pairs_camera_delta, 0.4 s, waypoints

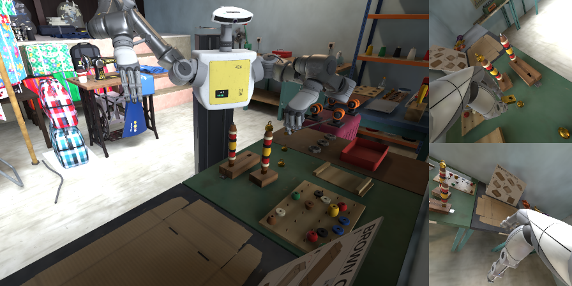R -263 -165 834, -1 89 45, 34 42 -84, 104, tips 9 -10 133, 25 112 135, 7 113 135, -11 113 131. L 278 -46 896, 5 85 53, 75 -38 54, 4, tips 16 -36 134, 18 -64 135, 7 -48 67, -11 -46 60. Base. Camera 1305, 1 -90 -44

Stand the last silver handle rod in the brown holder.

R: position x=+0 y=+0 z=+0 | L: position x=-109 y=+11 z=+25 rotation rx=-13.2 ry=+8.6 rz=-14.3 grip=-4 thumb thumb_x=+4 thumb_y=-31 thumb_z=-14 index index_x=+4 index_y=+29 index_z=-14 middle middle_x=+0 middle_y=+0 middle_z=+0 ring ring_x=+0 ring_y=+0 ring_z=+0 | base forward=+0 left=+0 turn_left=+0.0
